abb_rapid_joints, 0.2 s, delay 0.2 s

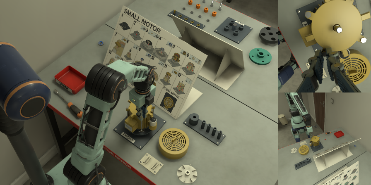R joints -2 17 14 120 -6 44 -68, 420 98 180, 0 -1 -100, 100 -3 0, 9. Torso joints 428. Base. Camera -240 -492 1458, 46 42 -78, 69 -73 1
MoveAbsJ [-1.7,17.1,14.3,119.5,-6.4,44.2,-68.3], vmax, fine, tool0;
g_MoveTo 8.8;
Set_torso [428.1];
Set_base [0.0,0.0,0.0];

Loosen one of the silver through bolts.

MoveAbsJ [7.3,17.9,24.9,119.7,-11.2,44.3,-117.9], vmax, fine, tool0;
g_MoveTo 0.0;
Set_base [0.1,0.0,0.0];
